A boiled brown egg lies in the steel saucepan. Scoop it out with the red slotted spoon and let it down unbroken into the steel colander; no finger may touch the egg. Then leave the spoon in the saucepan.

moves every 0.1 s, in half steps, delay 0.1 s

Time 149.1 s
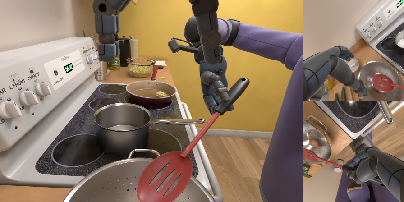C524 R537537333514517402525595520006t517528605i526551606m507551606e573507429 L503507295501600500600499500083t517511604i526408607m507408607e543484224

hold
hold
hold
hold
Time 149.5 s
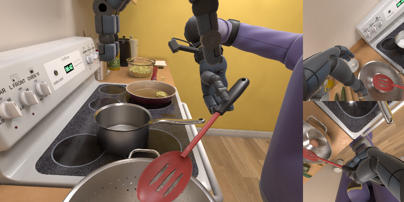C524 R537537333514517402525595520006t517528605i526551606m507551606e573507429 L503507295501600500600499500083t517511604i526408607m507408607e543484224

hold
hold
hold
hold
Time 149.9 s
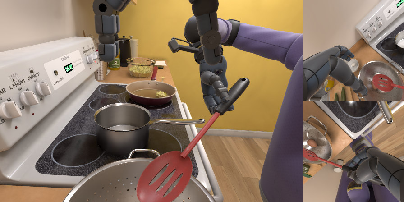C524 R537537333514517402525595520006t517528605i526551606m507551606e573507429 L503507295501600500600499500083t517511604i526408607m507408607e543484224

hold
hold
hold
hold
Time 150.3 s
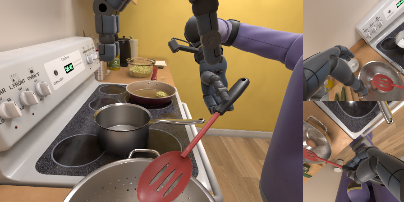C524 R537537333514517402525595520006t517528605i526551606m507551606e573507429 L503507295501600500600499500083t517511604i526408607m507408607e543484224

hold
hold
hold
hold
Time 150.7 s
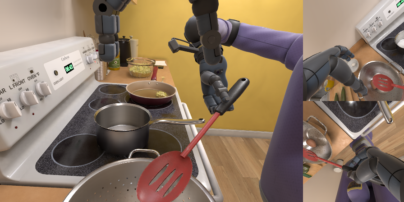C524 R537537333514517402525595520006t517528605i526551606m507551606e573507429 L503507295501600500600499500083t517511604i526408607m507408607e543484224

R498494517500502502500
R494490541500504502500
R489488569501506504500
R483490589503508503500
